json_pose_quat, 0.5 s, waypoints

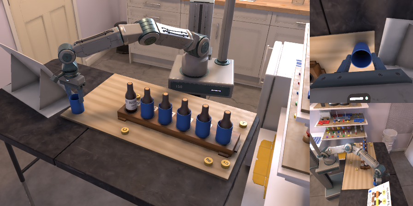R 526 -496 84, 0 0 -100, -29 -96 0, 58. Base. Camera 1541 107 851, -79 -18 -58, -21 98 -1
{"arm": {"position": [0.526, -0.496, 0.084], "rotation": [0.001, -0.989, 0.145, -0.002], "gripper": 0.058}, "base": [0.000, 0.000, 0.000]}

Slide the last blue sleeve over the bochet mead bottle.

{"arm": {"position": [0.526, -0.486, 0.151], "rotation": [-0.001, -0.990, 0.143, -0.005], "gripper": 0.048}, "base": [0.001, 0.000, -0.001]}
